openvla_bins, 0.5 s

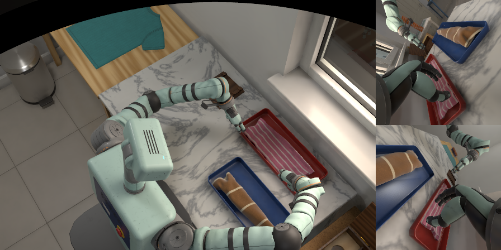R 373 219 1680, 19 38 91, -57 -71 41, 39, tips 13 13 104, 18 65 105, 3 65 105. L 195 5 1813, 22 42 88, -57 -68 46, 38, tips 13 -14 104, 17 -65 105, 3 -65 105. Base. Camera 1694, -4 -51 -86

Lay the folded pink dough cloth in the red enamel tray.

110 139 114 124 123 132 123 128 128 128 128 128 128 128 128 128 106 134 117 124 123 132 121 128 128 128 128 128 128 128 128 128 128 128 128
